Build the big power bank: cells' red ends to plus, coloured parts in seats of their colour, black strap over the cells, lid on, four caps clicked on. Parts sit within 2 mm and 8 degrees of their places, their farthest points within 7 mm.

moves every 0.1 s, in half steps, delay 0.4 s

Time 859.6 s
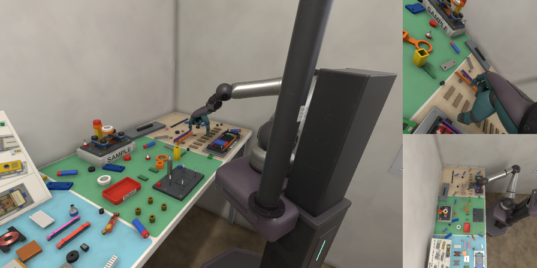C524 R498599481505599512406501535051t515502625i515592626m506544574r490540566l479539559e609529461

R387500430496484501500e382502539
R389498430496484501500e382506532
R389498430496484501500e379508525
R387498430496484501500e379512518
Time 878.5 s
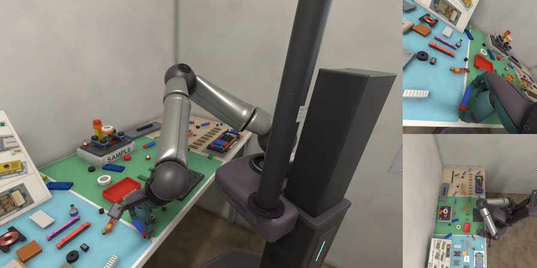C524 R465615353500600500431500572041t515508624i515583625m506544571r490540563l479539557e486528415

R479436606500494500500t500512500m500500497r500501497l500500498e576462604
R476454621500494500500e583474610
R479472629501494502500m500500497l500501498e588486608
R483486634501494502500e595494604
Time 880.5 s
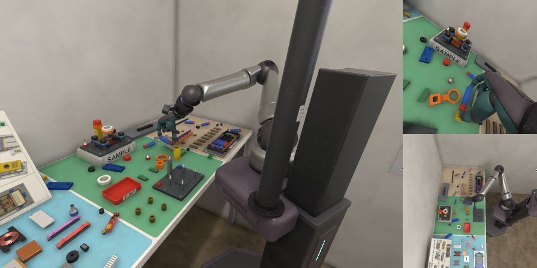C524 R472596453500600500420500559041t515508625i515583625m506545563r490543556l478542551e576526473

R601498591e618538455
R605498585500494500500e611542449
R610500579502494499500e603542443
R613500576502494499500e595546440
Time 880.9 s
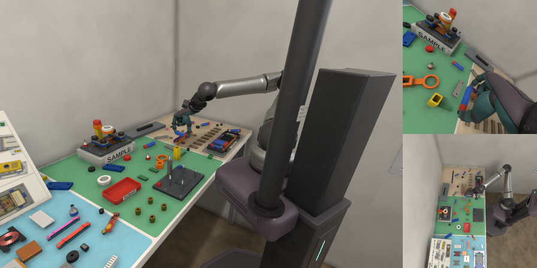C524 R487596472500600500417500556041t515508625i515583625m506545563r490543556l478542551e599532468

R615500571500494500500e588548438
R618502566500494500500e579550437
R620508561500494500500e571556438
R622518554502494499500e564556436
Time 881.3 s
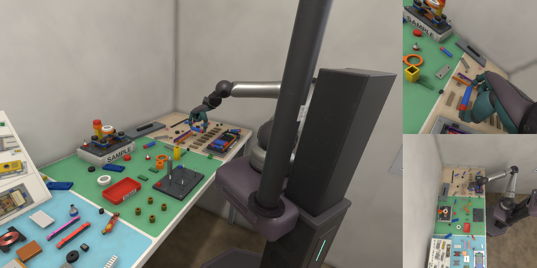C524 R506596487500600500416500554041t515508625i515583625m506545563r490543556l478542551e618540458

R613530548500494500500e555558442
R599546538499494498500e541554453
R573554527e528552466
R543552514
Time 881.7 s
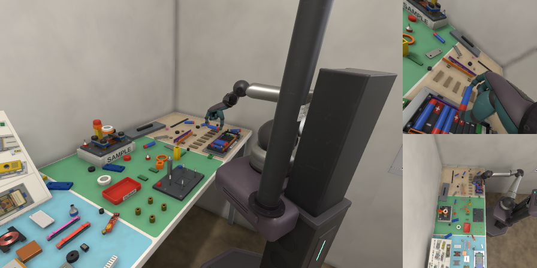C524 R527597498499600500414500551041t515508625i515583625m506545563r490543556l478542551e632550447

R521538505502498499500
hold
hold
hold
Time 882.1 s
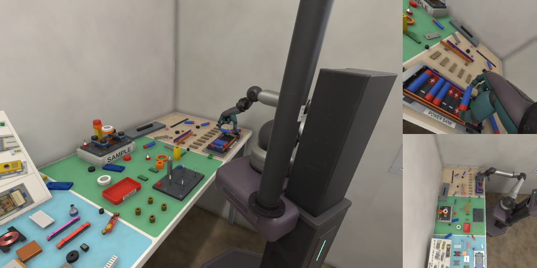C524 R542606504500600500413500548041t515508625i515583625m506545563r490543556l478542551e638559440

hold
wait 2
R497498497
hold
hold
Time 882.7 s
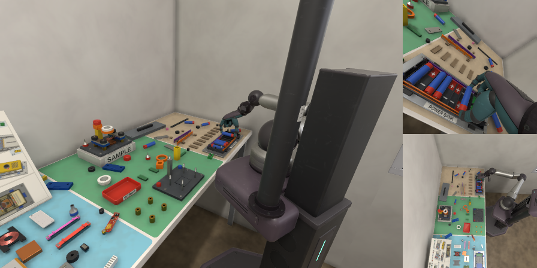C524 R543609504500600500412500548041t515508625i515583625m506545563r490543556l478542551e638560439

hold
R497510499499500498500
R496520501499502498500
R496524501
R498520501t501512499i500489499
hold
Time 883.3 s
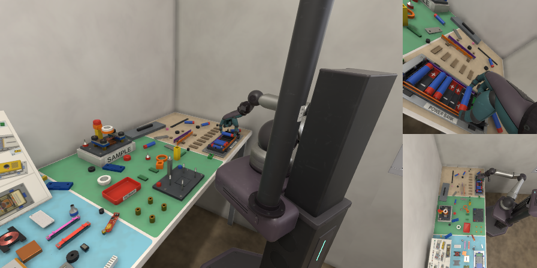C524 R543609504500600500412500548041t515508625i515583625m506545563r490543556l478542551e638560440

hold
R499500498
hold
hold
